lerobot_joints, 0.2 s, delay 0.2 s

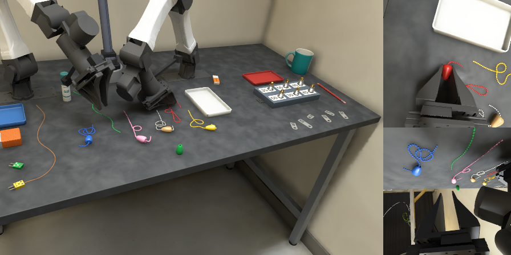R joints 35 -19 138 16 90 0, 323 -113 89, 58 42 -70, -58 82 1, 22. L joints 54 31 103 74 105 -27, 246 150 18, -5 51 -86, 100 10 0, 19. Camera 1101 -306 582, -69 44 -57, 46 88 12
{"right_j1.pos": 35.2, "right_j2.pos": -19.2, "right_j3.pos": 137.5, "right_j4.pos": 15.7, "right_j5.pos": 89.7, "right_j6.pos": 0.3, "right_grip.pos": 30, "left_j1.pos": 54.1, "left_j2.pos": 30.6, "left_j3.pos": 102.9, "left_j4.pos": 73.9, "left_j5.pos": 104.9, "left_j6.pos": -26.8, "left_grip.pos": 25}

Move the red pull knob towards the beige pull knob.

{"right_j1.pos": 35.2, "right_j2.pos": -19.2, "right_j3.pos": 137.5, "right_j4.pos": 15.7, "right_j5.pos": 89.7, "right_j6.pos": 0.3, "right_grip.pos": 30, "left_j1.pos": 54.1, "left_j2.pos": 31.5, "left_j3.pos": 102.5, "left_j4.pos": 74.1, "left_j5.pos": 104.9, "left_j6.pos": -26.8, "left_grip.pos": 24}
